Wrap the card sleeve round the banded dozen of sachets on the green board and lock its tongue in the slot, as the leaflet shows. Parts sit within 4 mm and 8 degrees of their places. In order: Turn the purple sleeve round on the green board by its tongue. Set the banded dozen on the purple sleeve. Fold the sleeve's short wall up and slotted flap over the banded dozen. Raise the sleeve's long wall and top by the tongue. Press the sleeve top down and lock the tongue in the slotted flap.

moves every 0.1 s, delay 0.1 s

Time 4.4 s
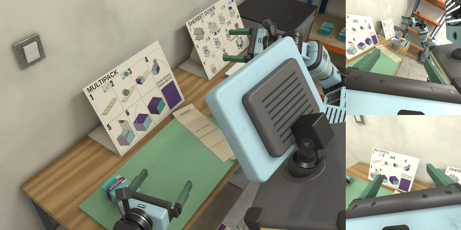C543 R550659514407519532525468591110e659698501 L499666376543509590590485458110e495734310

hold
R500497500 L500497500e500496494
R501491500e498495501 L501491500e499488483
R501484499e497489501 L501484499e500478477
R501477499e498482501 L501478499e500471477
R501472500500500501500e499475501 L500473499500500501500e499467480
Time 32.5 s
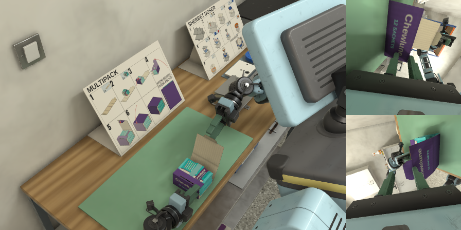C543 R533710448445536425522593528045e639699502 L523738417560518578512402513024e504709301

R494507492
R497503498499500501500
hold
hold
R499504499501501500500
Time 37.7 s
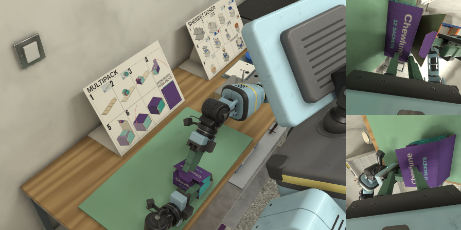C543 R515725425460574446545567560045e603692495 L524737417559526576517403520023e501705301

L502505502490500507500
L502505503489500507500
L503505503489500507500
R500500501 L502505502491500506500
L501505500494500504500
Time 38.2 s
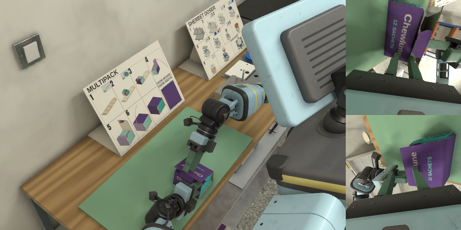C543 R515725425460574446545567559045e603692495 L525737419556542572526409533023e496699304

L500505499
hold
hold
R500501501 L499504499500500499500
L499504498502500498500
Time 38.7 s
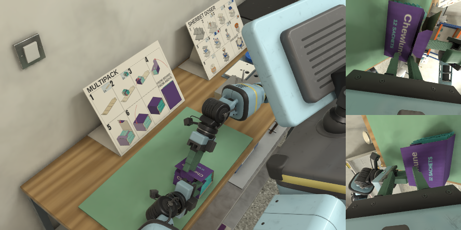C543 R516725426460574446545567559045e603692495 L525738419555545571528411535023e495697305

R500501501 L498504496505500496500
R500501501 L497503495507500494500
L497504495508500493500
L497505495509500493500
L497505495508500494500
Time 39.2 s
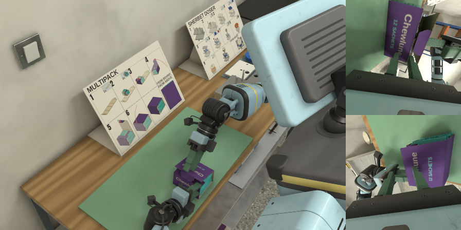C543 R516725426460574446544567559045e604692495 L524737418559529576518404523023e499703302

L497505496507500495500
hold
L500505499
hold
hold
L500505499499500500500
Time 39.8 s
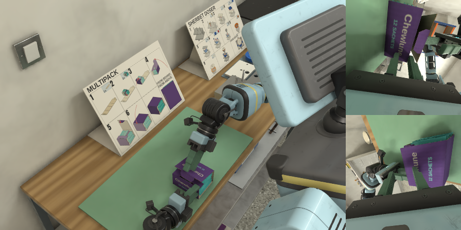C543 R516725426460574446545567559045e604692495 L523737417561518578512402513023e504709300

R500501500
R500502500
R499504500
R499505500 L500505500498500501500
R499504499 L500505500497500502500
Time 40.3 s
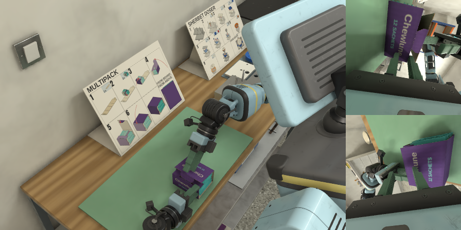C543 R516726426460574446545567559045e604692495 L523738416561517578511401513023e504709300

hold
hold
hold
hold
R500503500
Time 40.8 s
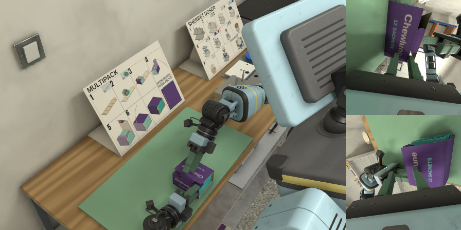C543 R516727426460574446544567559045e604693494 L523737417561518577512402514023e504708300

R500504500 L500505500497499501500
R499504500 L501505500
R499503500 L501505500497500502500
R499503500 L501502500497500503500
L501500500497500502500
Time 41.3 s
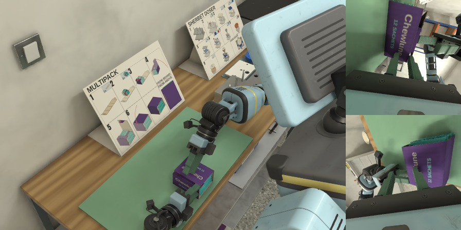C543 R515728426460574446545567559045e604693494 L523737417560521577514402516023e503707300

R500502500 L501498500499500500500
R500502500 L500497500501500499500
R500503500 L500496500
R500503500
R500503500 L500499500
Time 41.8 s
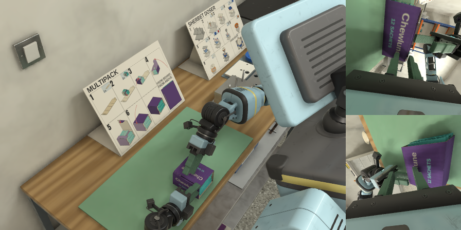C543 R515729426460574446544567559044e604694494 L523736417560521578513402516022e503707300

R500504500
hold
hold
hold
R501499501 L498499498
R501493501 L495498494
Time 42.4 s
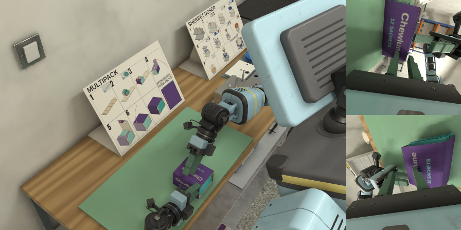C543 R515729425460574446544567559044e604694494 L523736417560521578513402516022e503706300

R501481502 L491493488
R503472504500500500526 L488487483501501499535
R507466509 L484480478
R512465515500500500540 L482476476500500500540e497476480
R515469519500500500532 L483474478500500500540
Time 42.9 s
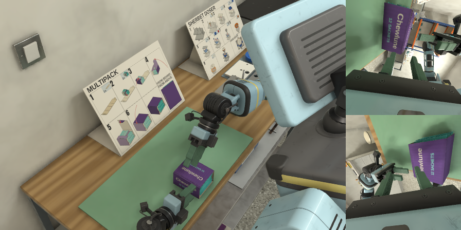C543 R517718428460574446545567559062e604689497 L518730410560520577513402515045e502702294

R515476520500500500534 L486476481500500500540
R511485515 L490484487500500500536
R507490509 L494490492
R503496504
hold
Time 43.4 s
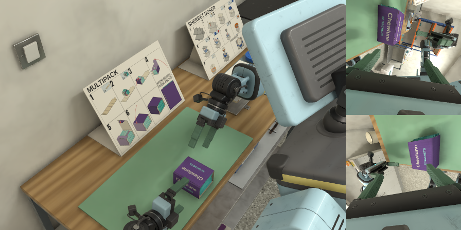C543 R523707436460574446544567559110e611683502 L511720401560521577513402516110e502692286

L500500500
R500500500
L500500500
hold
hold
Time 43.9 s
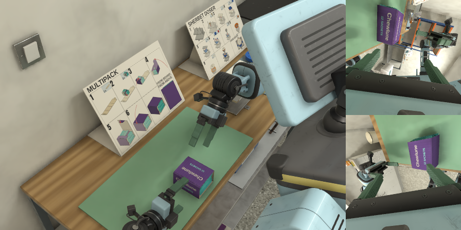C543 R524706436460574446545567559110e612683502 L511720401560520577513402516110e502692286

hold
hold
hold
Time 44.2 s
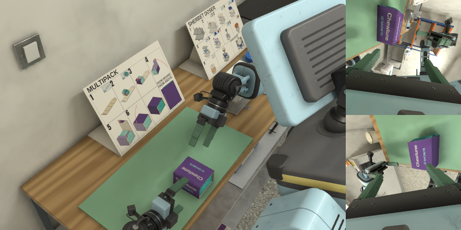C543 R524706436460574446545567559110e612683502 L511720401560520577513402516110e502692286

hold
hold
hold
hold
hold
hold
hold
hold
hold
hold
hold
hold
hold
hold
hold
hold
hold
hold
hold
hold
R500499500
done
